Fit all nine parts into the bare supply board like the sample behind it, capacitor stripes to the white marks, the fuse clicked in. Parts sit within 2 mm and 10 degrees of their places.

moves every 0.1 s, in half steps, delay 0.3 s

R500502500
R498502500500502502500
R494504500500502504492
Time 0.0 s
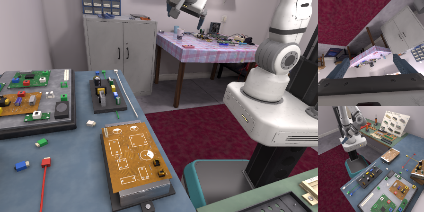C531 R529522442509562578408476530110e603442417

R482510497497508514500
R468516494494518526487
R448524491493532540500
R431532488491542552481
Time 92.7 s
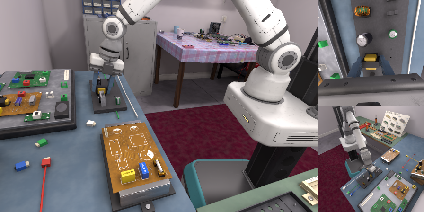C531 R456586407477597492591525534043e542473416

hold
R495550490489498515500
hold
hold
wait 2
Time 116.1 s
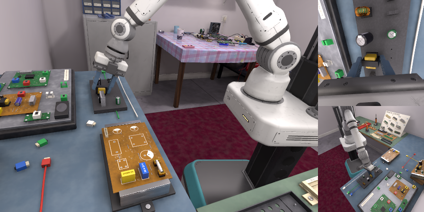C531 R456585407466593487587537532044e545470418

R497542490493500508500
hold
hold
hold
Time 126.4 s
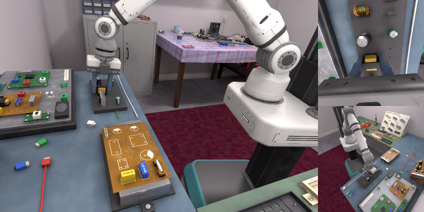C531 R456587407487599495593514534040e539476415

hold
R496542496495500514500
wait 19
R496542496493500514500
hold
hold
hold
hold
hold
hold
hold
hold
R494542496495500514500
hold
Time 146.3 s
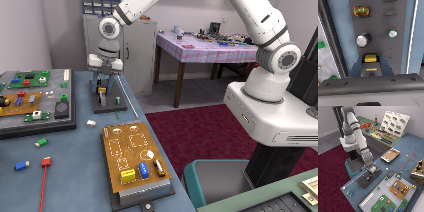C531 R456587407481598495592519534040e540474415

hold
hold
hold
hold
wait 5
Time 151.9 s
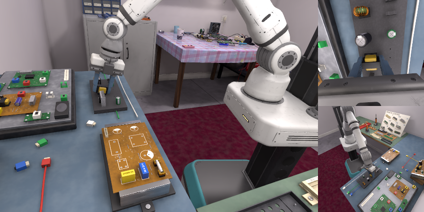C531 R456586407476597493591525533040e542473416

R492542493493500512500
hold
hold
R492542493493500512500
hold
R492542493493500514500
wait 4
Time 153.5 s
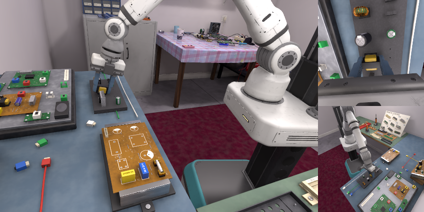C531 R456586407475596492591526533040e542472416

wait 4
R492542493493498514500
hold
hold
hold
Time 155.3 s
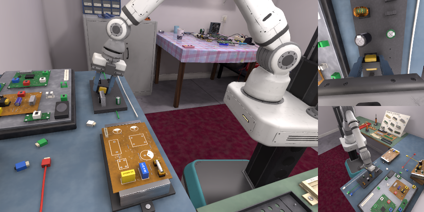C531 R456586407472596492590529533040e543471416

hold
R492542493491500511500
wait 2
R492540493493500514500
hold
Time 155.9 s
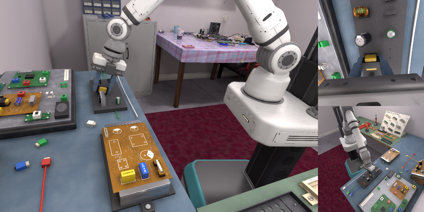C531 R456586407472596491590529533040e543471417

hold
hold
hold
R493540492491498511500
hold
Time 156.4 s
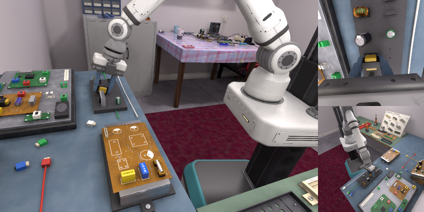C531 R456586407471595491590530533040e544471417

hold
hold
R493540492493500514500
hold
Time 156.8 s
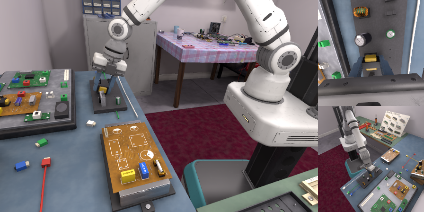C531 R456586407470595491589531533040e544471417

hold
hold
hold
R493540492491498511500
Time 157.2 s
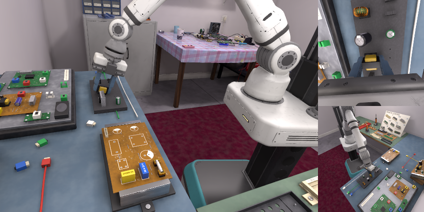C531 R456586407470595491589532532040e544471417

hold
hold
R493540492493500512500
hold
hold
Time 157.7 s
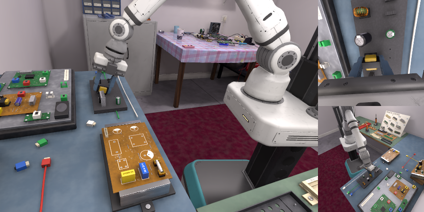C531 R456586407469595490589533532040e544470417

R493540492491498511500
hold
hold
hold
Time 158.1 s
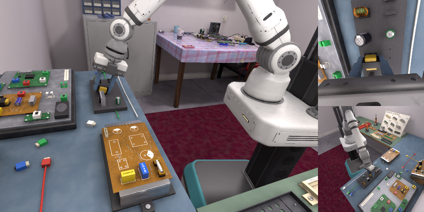C531 R456586407468594490589533532040e544470417

hold
R492540493493500512500
hold
hold
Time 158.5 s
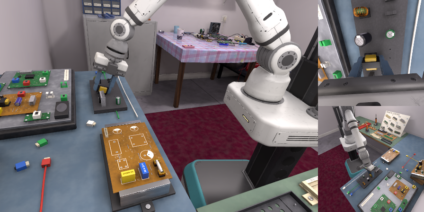C531 R456586407468594489588534532040e544470417

hold
hold
R492540493495500512500
R492538493
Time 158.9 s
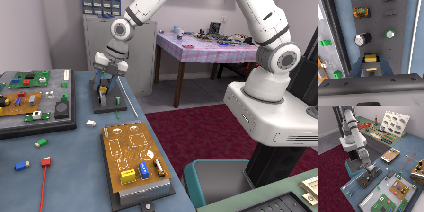C531 R456586407467594489588535532040e545470417

hold
R492538493493500512500
hold
R492538493493500512500
hold
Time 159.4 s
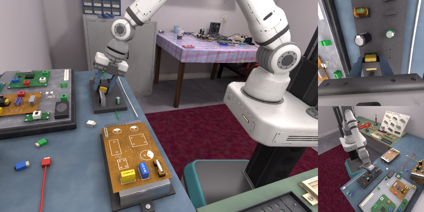C531 R456586407467594489588535532040e545470417

hold
hold
hold
R492538493495500512500
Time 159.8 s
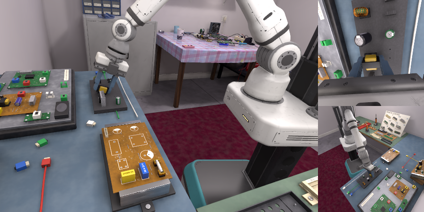C531 R457586407466593488588536532040e545469417

hold
hold
hold
R492538493495500512500
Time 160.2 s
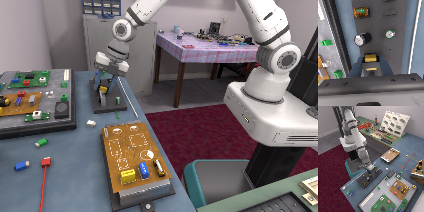C531 R457586407465593488587537532040e545469417

hold
hold
R492538493495500510500
hold
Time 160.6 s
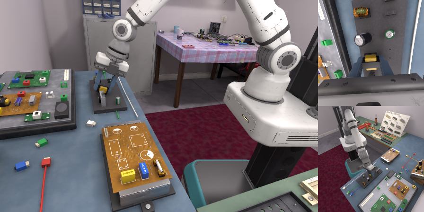C531 R457585407464593488587538532040e545469417

hold
R492538493495500510500
hold
hold
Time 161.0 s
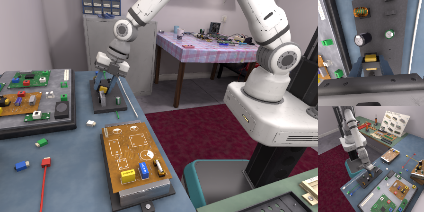C531 R457585407464592488587539532039e545469418

hold
hold
hold
R492538493495500510500
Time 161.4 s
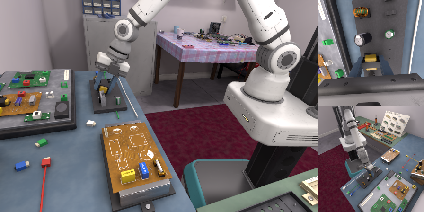C531 R457585407463592487586539531039e546469418

hold
hold
R492538493497500508500
R492538493497500510500
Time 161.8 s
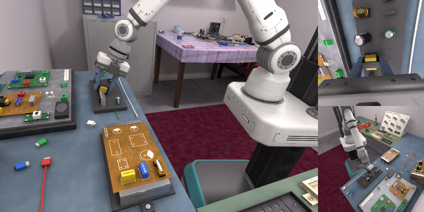C531 R457585407462592487586540531039e546469418

hold
hold
hold
R492538495
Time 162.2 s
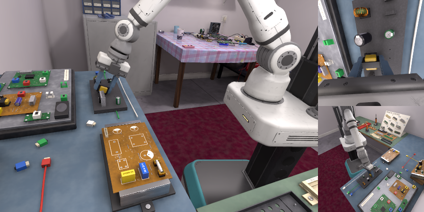C531 R457585407461591486586541531039e546468418

R492538495497500510500
hold
hold
hold
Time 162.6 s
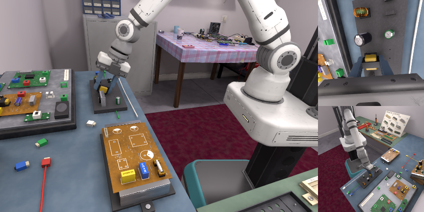C531 R457585407461591486585542531039e546468418

hold
hold
R492538495497502508500
hold
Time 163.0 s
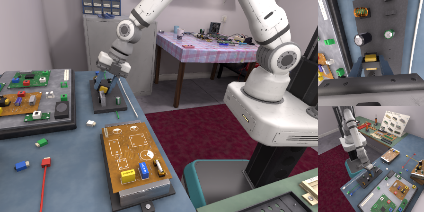C531 R457585407460590486585543531039e546468418

hold
R492538495499502508500
hold
hold
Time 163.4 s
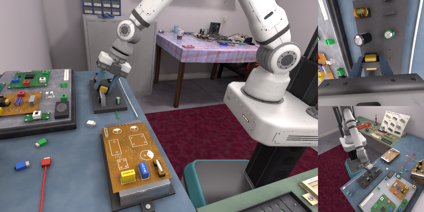C531 R457585407459590485585544531039e546468418

hold
R490538493499502508500
hold
hold
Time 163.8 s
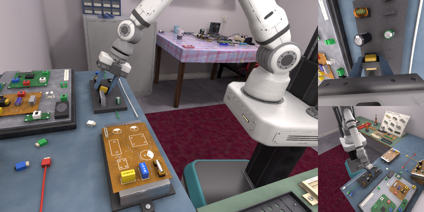C531 R457585407459590485584544531039e547468418

R490538495499500508500
hold
R490536495499500508500
hold
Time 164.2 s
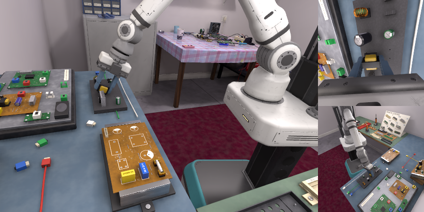C531 R457585407458590485584544531039e547468418

R490536495500500506500
R490536495500500506500
hold
R490536495500500506500
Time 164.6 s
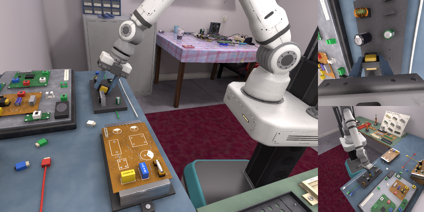C531 R457585407456589485583546530039e547468418

hold
R490536495500500506500
R490534495
hold
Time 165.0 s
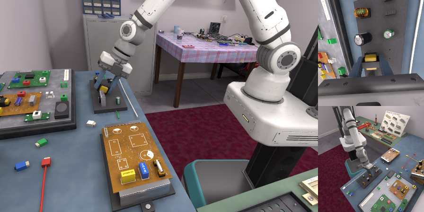C531 R457585407455588485583547530039e547467419

R490534495498500504500
hold
R490534495500500504500
R490536495500500504500
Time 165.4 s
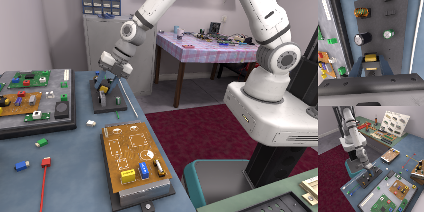C531 R457585407454588485582548530039e547467419

hold
R496508500500500498500
R496508500500500500500
hold
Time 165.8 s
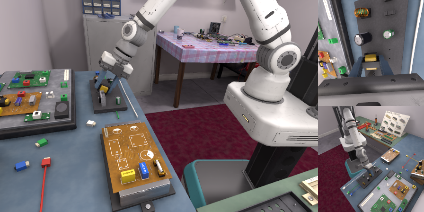C531 R457585407453587484581550530039e548467419

hold
hold
hold
R494510500496500504500
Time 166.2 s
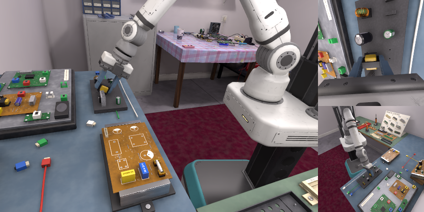C531 R457585407453587485582549531039e548467419

R494510500496500506500
hold
R494512498496502506500
R494514498494502506500
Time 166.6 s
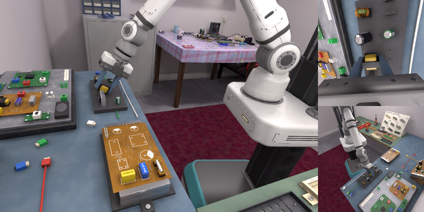C531 R457585407453587485581549531039e548466419

hold
R492518497500500504500
R492518497500500504500
hold
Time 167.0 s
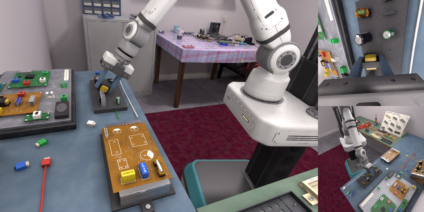C531 R457584408450585483580552529039e548466419

R492518497
R492518497500500502500
hold
R492518497500500502500
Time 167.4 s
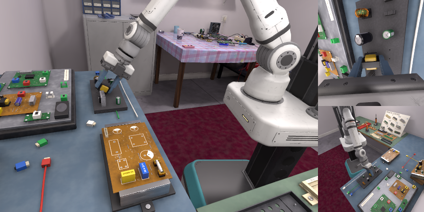C531 R457584408449585483579553529039e549466419

hold
R492518497500500502500
hold
R492518497498500502500
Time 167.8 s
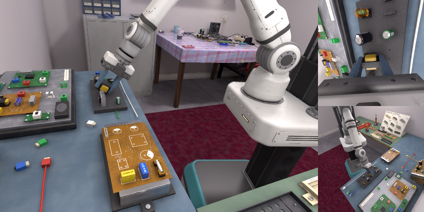C531 R457584408449584483579554529039e549466419

hold
R492518497500500502500
hold
hold
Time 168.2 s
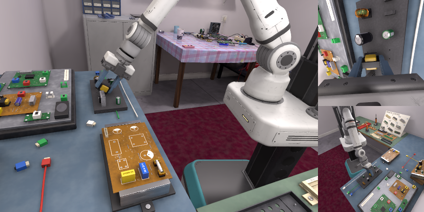C531 R457584408448583482578555529039e549466419

hold
R494512498498500502500
R494506498496502502500
R494500498
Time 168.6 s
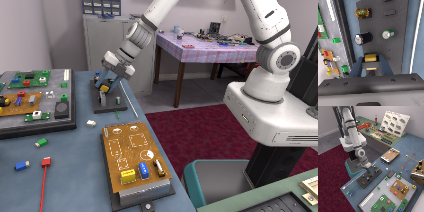C531 R457584408447583482578555529039e549466419

R496490498
R500468494502496500500
R511452487506492498500
R520450469514482497500
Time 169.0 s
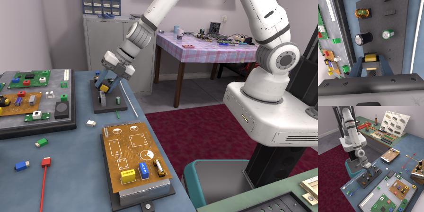C531 R457584407447583481578556527039e549466420

R529456450520472495500
R543468427527458492500
R558482402535442488500
R570494382541430485500
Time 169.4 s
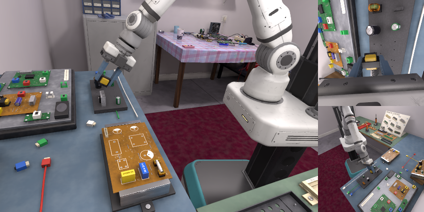C531 R459574403450585482576553538039e555461418

R574498373541422483500
R575502371537418480500
R573502370533416478500
R573510370528416476500
